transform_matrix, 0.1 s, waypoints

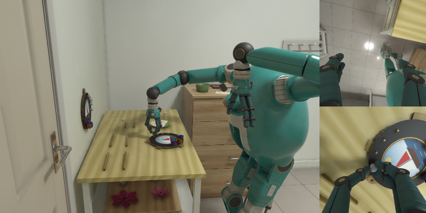R 524 -251 47, 0 0 -100, -75 66 0, 7, tips 0 -13 145, 12 13 146, -12 10 146. L 307 321 314, -1 0 -100, 0 -100 0, 126, tips 0 75 145, 12 -74 147, -12 -74 147. Base. Camera 786 1140 619, -20 -94 -28, -98 21 0
right matrix: -0.662 -0.750 -0.001 0.524 -0.750 0.662 -0.004 -0.251 0.003 -0.002 -1.000 0.047; gripper: 0.007; thumb: 0.000 -0.013 0.145; index: 0.012 0.013 0.146; middle: -0.012 0.010 0.146
left matrix: 1.000 0.003 -0.010 0.307 0.003 -1.000 0.001 0.321 -0.010 -0.001 -1.000 0.314; gripper: 0.126; thumb: 0.000 0.075 0.145; index: 0.012 -0.074 0.147; middle: -0.012 -0.074 0.147
base: 0.000 0.000 0.000

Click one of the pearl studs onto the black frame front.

right matrix: -0.662 -0.750 0.000 0.524 -0.750 0.662 -0.004 -0.251 0.003 -0.002 -1.000 0.037; gripper: 0.000; thumb: 0.000 -0.005 0.141; index: 0.012 0.004 0.143; middle: -0.012 0.004 0.144
left matrix: 1.000 0.003 0.000 0.307 0.003 -1.000 -0.005 0.321 0.000 0.005 -1.000 0.314
